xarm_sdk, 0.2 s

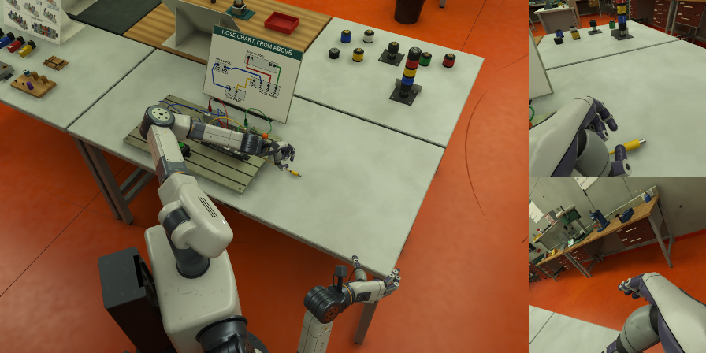R 520 -82 235, 58 72 -38, 76 -65 -6, 96, tips 15 -12 123, 21 106 124, 4 106 125, -13 107 122, -28 104 102. L 488 490 46, 33 -39 -86, -77 -64 0, 12, tips 17 -28 106, 17 -66 108, 7 -44 74, -10 -40 66, -22 -39 59. Base. Camera 77 -557 1400, 18 60 -78, 94 -33 -4
right.set_servo_cartesian([520.0, -81.7, 234.8, -171.8, -67.2, 41.8])
right.set_gripper_position(850)
right.move_thumb(14.9, -12.0, 123.1)
right.move_index(21.1, 105.7, 124.2)
right.move_middle(3.9, 106.3, 125.3)
right.move_ring(-12.5, 106.7, 121.6)
right.move_little(-28.2, 104.4, 102.2)
left.set_servo_cartesian([488.1, 489.7, 45.7, -179.7, -30.8, -50.7])
left.set_gripper_position(108)
left.move_thumb(17.4, -28.0, 106.3)
left.move_index(17.3, -66.4, 108.0)
left.move_middle(6.6, -43.9, 73.8)
left.move_ring(-9.7, -40.1, 65.9)
left.move_little(-21.6, -39.5, 59.1)
base.move(0.0, 0.0, 0.0)

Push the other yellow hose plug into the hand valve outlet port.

right.set_servo_cartesian([519.9, -81.8, 234.8, -171.8, -67.3, 41.9])
left.set_servo_cartesian([491.3, 486.9, 34.6, -179.7, -30.7, -50.4])
left.set_gripper_position(110)
left.move_thumb(17.7, -27.5, 106.9)
left.move_index(16.9, -66.5, 108.1)
left.move_middle(6.6, -43.9, 73.0)
left.move_ring(-9.7, -40.0, 65.5)
left.move_little(-21.8, -39.6, 58.6)
base.move(-0.1, 0.1, 0.0)
